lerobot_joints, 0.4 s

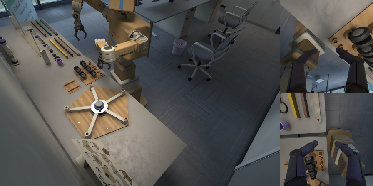R joints 133 58 -128 129 -75 16 -29, 302 -364 188, 0 0 -100, -100 -9 0, 46, tips 0 -31 146, 0 31 147. L joints 95 13 -102 119 -67 1 -15, 262 68 104, -10 -18 -98, 87 -50 0, 52, tips 0 35 146, 0 -34 146. Torso joints 503. Base. Camera 663 1103 1067, -42 -49 -76, -83 56 9
{"right_j1.pos": 133.4, "right_j2.pos": 57.5, "right_j3.pos": -128.4, "right_j4.pos": 129.0, "right_j5.pos": -75.5, "right_j6.pos": 15.7, "right_j7.pos": -28.8, "right_grip.pos": 36, "right_thumb_x.pos": 0.0, "right_thumb_y.pos": -31.3, "right_thumb_z.pos": 146.3, "right_index_x.pos": 0.0, "right_index_y.pos": 31.1, "right_index_z.pos": 146.9, "left_j1.pos": 95.4, "left_j2.pos": 13.2, "left_j3.pos": -101.7, "left_j4.pos": 119.2, "left_j5.pos": -67.2, "left_j6.pos": 1.3, "left_j7.pos": -14.6, "left_grip.pos": 41, "left_thumb_x.pos": 0.0, "left_thumb_y.pos": 34.7, "left_thumb_z.pos": 146.3, "left_index_x.pos": 0.0, "left_index_y.pos": -33.8, "left_index_z.pos": 146.5, "t1.pos": 503.1, "forward.pos": 0.0, "left.pos": 0.0, "turn_left.pos": 0.0}

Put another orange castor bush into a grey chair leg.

{"right_j1.pos": 133.2, "right_j2.pos": 56.8, "right_j3.pos": -128.2, "right_j4.pos": 128.8, "right_j5.pos": -75.3, "right_j6.pos": 15.8, "right_j7.pos": -28.4, "right_grip.pos": 36, "right_thumb_x.pos": 0.0, "right_thumb_y.pos": -31.4, "right_thumb_z.pos": 146.2, "right_index_x.pos": 0.0, "right_index_y.pos": 30.9, "right_index_z.pos": 146.9, "left_j1.pos": 95.3, "left_j2.pos": 13.7, "left_j3.pos": -101.8, "left_j4.pos": 119.2, "left_j5.pos": -67.1, "left_j6.pos": 1.3, "left_j7.pos": -15.1, "left_grip.pos": 41, "left_thumb_x.pos": 0.0, "left_thumb_y.pos": 34.9, "left_thumb_z.pos": 146.3, "left_index_x.pos": 0.0, "left_index_y.pos": -34.2, "left_index_z.pos": 146.6, "t1.pos": 503.1, "forward.pos": -4.1, "left.pos": -13.5, "turn_left.pos": -5.3}
